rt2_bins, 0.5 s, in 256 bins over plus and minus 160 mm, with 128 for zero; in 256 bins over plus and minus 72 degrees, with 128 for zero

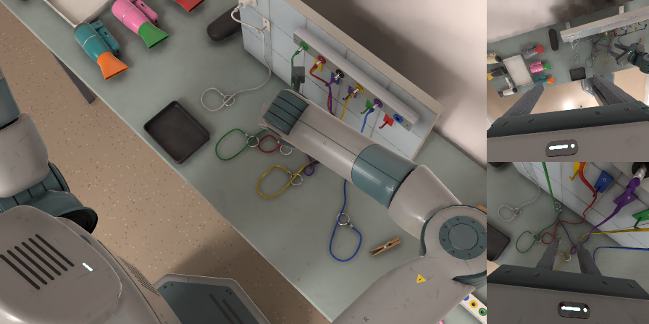R 558 139 141, 28 17 -94, 53 -85 0, 46. L 518 453 555, 0 0 -100, 0 -100 0, 128. Base. Camera 220 -206 1185, 18 33 -93, 77 -63 -7

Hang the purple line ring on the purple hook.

0 147 142 87 125 132 133 164 128 128 128 128 128 128 0 128 128 128
